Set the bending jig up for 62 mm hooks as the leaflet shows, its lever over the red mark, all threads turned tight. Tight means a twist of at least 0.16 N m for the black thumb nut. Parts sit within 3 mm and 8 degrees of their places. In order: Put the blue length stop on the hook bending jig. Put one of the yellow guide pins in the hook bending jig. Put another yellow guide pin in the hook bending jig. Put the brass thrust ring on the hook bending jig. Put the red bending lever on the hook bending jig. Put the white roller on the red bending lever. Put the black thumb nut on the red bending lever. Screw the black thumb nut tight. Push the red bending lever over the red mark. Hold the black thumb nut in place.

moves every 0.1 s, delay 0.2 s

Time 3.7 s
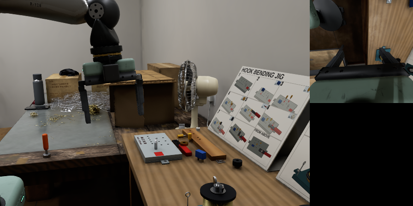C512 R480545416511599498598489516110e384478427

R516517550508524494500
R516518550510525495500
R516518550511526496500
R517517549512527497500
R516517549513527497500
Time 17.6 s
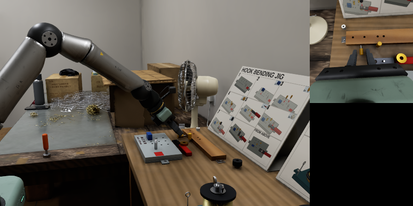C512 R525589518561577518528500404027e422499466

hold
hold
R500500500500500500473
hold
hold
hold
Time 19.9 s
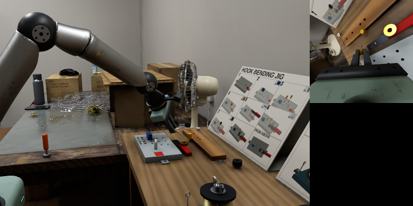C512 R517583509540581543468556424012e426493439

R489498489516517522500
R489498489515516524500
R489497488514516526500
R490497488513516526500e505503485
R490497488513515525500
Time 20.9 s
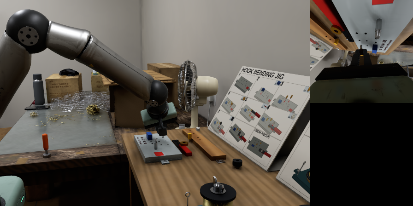C512 R506579496507569572401515495012e429494422

R499505497503503506500
R499505499501501502500
R499504500
hold
hold
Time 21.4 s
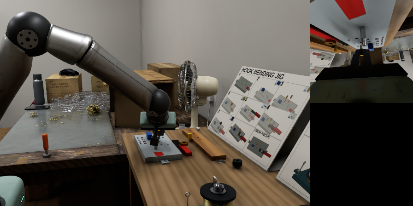C512 R504581494504564577400500505012e430496420

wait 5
R500501500
R500503500
R500504500
R500505500
R500504500
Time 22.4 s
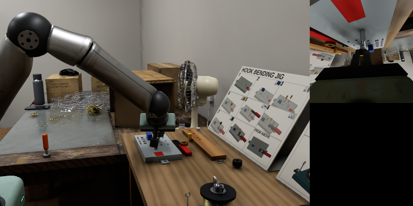C512 R504582494504564577400500505012e431496420

R501503500
R500502500
hold
hold
hold
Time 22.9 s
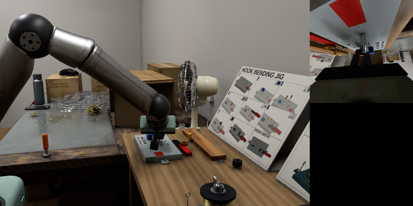C512 R504584494504564577400500505012e432497420

R500501500
R500503500
R500503500
R500503500
hold
hold
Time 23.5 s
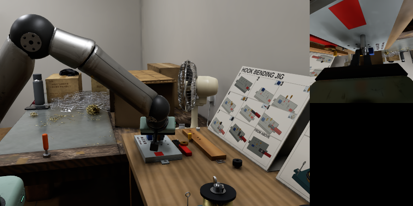C512 R504585494504564577400500505012e432497420

hold
R500500500500500500515
hold
hold
hold
hold
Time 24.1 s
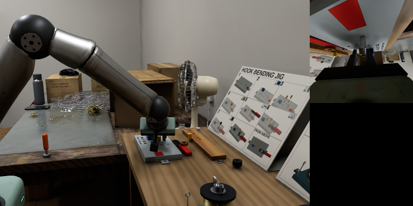C512 R504585494504564577400500505027e432497420

hold
R500497498
R500494497
R501489495
R501486494499499498500
R503486496497495493500
R505490499494491488500
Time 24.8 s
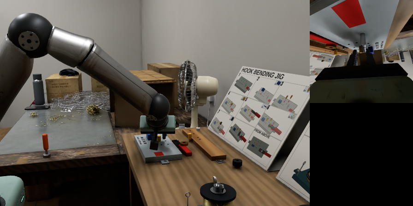C512 R504582493504564577400501505027e430495420

R509495502491486483500
R511498505489483478500
R513500507489482476500
R513499507488481476500
R514499507488481476500
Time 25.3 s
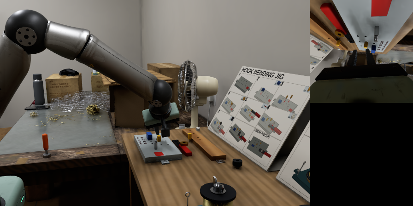C512 R508578493507572569405525483027e429494423

R513499507488482476500
R513499507488481476500
R513499507487480477500
R513499507486480479500
R513499507484479481500
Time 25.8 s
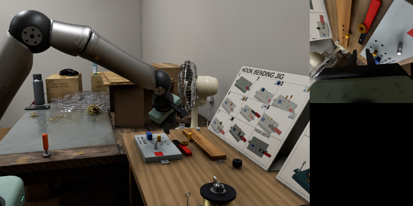C512 R516577497521581555442556440027e429494429

R513500506483479483500
R513499506482478484500
R513498505481478484500
R513499506481478484500
R513499506482478484500
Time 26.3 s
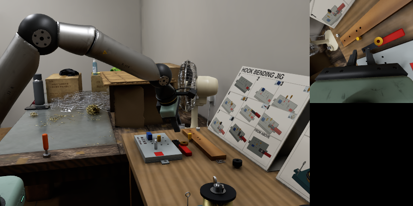C512 R523577501530587539492543410027e431496437

R513498506482479485500
R512498506484481487500
R510501506487484489500
R508505503492490492500
R505507502496495496500
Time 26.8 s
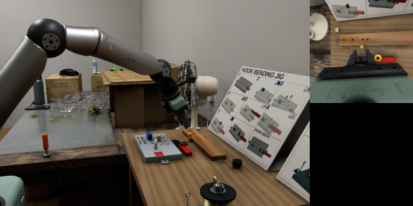C512 R530576504542588524537508407027e432498444

R503506501498498499500
R501504501
hold
R500501500
hold
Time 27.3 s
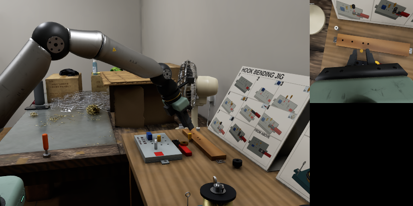C512 R532579505545587522544500410027e433500445

hold
R501506501
R502512501
R503516502
R503516502
R503513502
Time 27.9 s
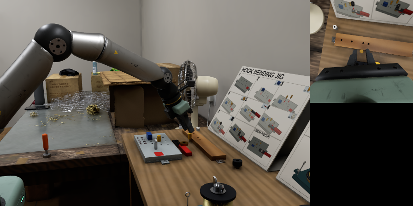C512 R533584505544587522544500410027e435501446

R503510501
hold
R500501500
R500500500500500499473
R500500500
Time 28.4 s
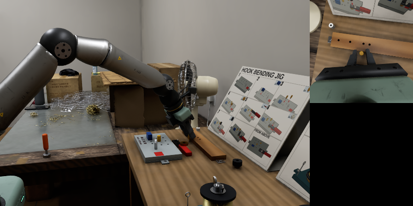C512 R534588506545587522544500410027e437503447

hold
hold
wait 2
R500497500
R500494500
R499489499
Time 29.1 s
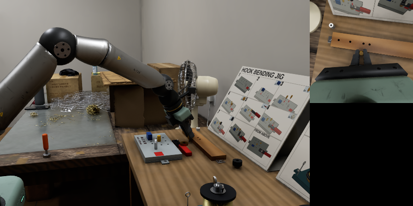C512 R534587506545586522544500410012e437503448

R497486497
R490486491500501500500
R481489483
R471491475500502500500
R465494470
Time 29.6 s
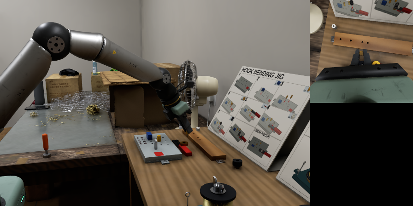C512 R529581502546586522543500410012e431497444

R466497471500502501500
R472500476500502501500
R482504485
R491506492499501500500
R497506497
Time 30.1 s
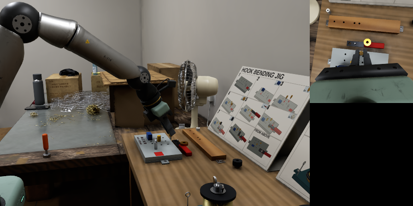C512 R514579489546586521540500408012e418488438

R499503500500500500500
R500502500
hold
hold
hold
